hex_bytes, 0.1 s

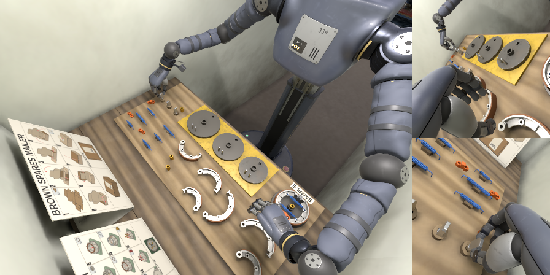R -207 740 754, 0 100 0, -75 0 -66, 4, tips 15 33 124, 16 61 125, 6 44 71, -10 40 63, -21 39 56. L 202 657 134, -17 97 17, 24 21 -95, 40, tips 15 -19 124, 21 -74 126, 4 -74 125, -12 -75 122, -27 -77 109. Base. Camera 800, 3 83 55, 100 -3 0

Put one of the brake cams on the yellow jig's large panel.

8427DC72B800800800FFF8008008008008008008018017ED800800800800800800800800800800800800947800800800800800800800800800800800800800800800800800800
